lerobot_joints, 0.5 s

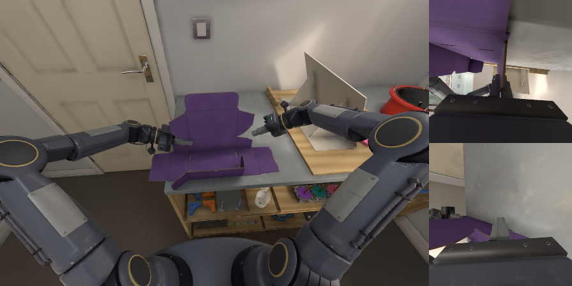R joints 26 29 13 86 26 60 -31, 546 -227 59, 26 70 -67, 11 -71 -70, 0. L joints 28 43 32 91 34 59 69, 513 64 62, 1 -94 -34, 100 2 -3, 2. Torso joints 387. Base. Head -4 48. Camera 51 -6 560, 67 -5 -74, -8 -100 0
{"right_j1.pos": 25.9, "right_j2.pos": 29.4, "right_j3.pos": 12.6, "right_j4.pos": 85.7, "right_j5.pos": 26.4, "right_j6.pos": 59.7, "right_j7.pos": -30.8, "right_grip.pos": 0, "left_j1.pos": 28.3, "left_j2.pos": 43.1, "left_j3.pos": 32.3, "left_j4.pos": 90.6, "left_j5.pos": 33.8, "left_j6.pos": 58.6, "left_j7.pos": 69.3, "left_grip.pos": 2, "t1.pos": 387.3, "forward.pos": 0.0, "left.pos": 0.0, "turn_left.pos": 0.0, "pan.pos": -4.4, "tilt.pos": 47.9}

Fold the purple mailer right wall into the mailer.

{"right_j1.pos": 27.0, "right_j2.pos": 24.4, "right_j3.pos": 15.5, "right_j4.pos": 100.4, "right_j5.pos": 31.0, "right_j6.pos": 47.9, "right_j7.pos": -36.8, "right_grip.pos": 0, "left_j1.pos": 28.5, "left_j2.pos": 43.6, "left_j3.pos": 32.2, "left_j4.pos": 90.9, "left_j5.pos": 33.7, "left_j6.pos": 58.0, "left_j7.pos": 68.7, "left_grip.pos": 0, "t1.pos": 386.8, "forward.pos": 0.1, "left.pos": -0.1, "turn_left.pos": 0.0, "pan.pos": -4.4, "tilt.pos": 47.9}
